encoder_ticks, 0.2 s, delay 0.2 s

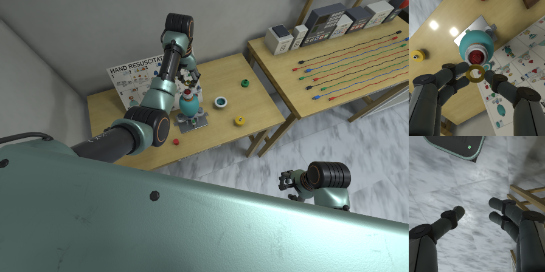R joints -27 15 128 13 -100 -15, 268 -275 917, 0 0 -100, 92 40 0, 35, tips 0 -27 146, 12 25 147, -12 26 147. L joints 39 -6 68 -5 -107 -97, 607 185 1018, 0 0 -100, 17 99 0, 21, tips 0 19 145, 12 -19 147, -12 -18 146. Torso joints 866. Base. Camera 112 11 1605, 41 8 -91, 20 -98 0
1737,2215,3508,2199,911,1882,35,0,-27,146,12,25,147,-12,26,147,2494,1975,2821,1990,828,943,21,0,19,145,12,-19,147,-12,-18,146,866,0,0,2048

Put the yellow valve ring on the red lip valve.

1737,2214,3508,2198,911,1882,35,0,-27,146,12,25,147,-12,26,147,2482,1985,2800,2008,842,943,6,0,10,142,12,-10,144,-12,-12,144,866,0,0,2048
